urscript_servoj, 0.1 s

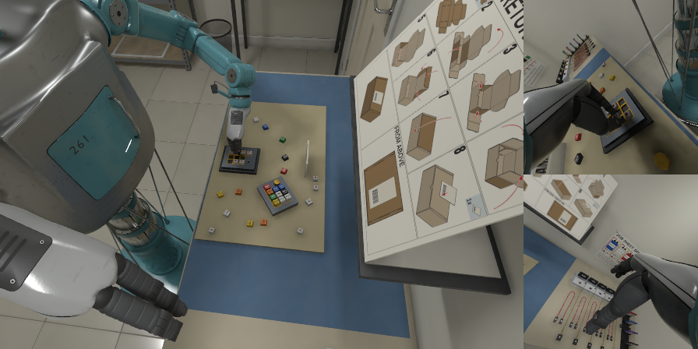R joints 126 54 -80 97 -92 97 -138, 472 -287 529, 0 0 -100, 100 0 0, 96, tips 15 -12 123, 21 106 124, 4 106 125. L joints 5 55 -21 114 79 -64 -52, 332 252 53, 0 0 -100, -23 97 0, 1, tips 15 -36 124, 16 -59 125, 7 -44 63. Torso joints 404. Base. Camera 628 -307 818, -20 52 -83, 95 32 -3
servoj([2.1966, 0.9436, -1.3912, 1.6918, -1.6041, 1.6890, -2.4000]) # right
rq_move(0) # right
set_thumb([0.015, -0.012, 0.123]) # right
set_index([0.021, 0.106, 0.124]) # right
set_middle([0.004, 0.106, 0.125]) # right
servoj([0.0821, 0.9570, -0.3661, 1.9837, 1.3741, -1.1167, -0.9135]) # left
rq_move(251) # left
set_thumb([0.015, -0.036, 0.124]) # left
set_index([0.016, -0.059, 0.125]) # left
set_middle([0.007, -0.044, 0.063]) # left
set_torso([0.404])
set_base([0.000, 0.000, 0.0000])

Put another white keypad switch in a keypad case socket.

servoj([0.0724, 0.9509, -0.3701, 1.9632, 1.3735, -1.1041, -0.9373]) # left
rq_move(255) # left
set_thumb([0.016, -0.043, 0.122]) # left
set_index([0.017, -0.053, 0.123]) # left
set_base([0.000, 0.000, 0.0001])
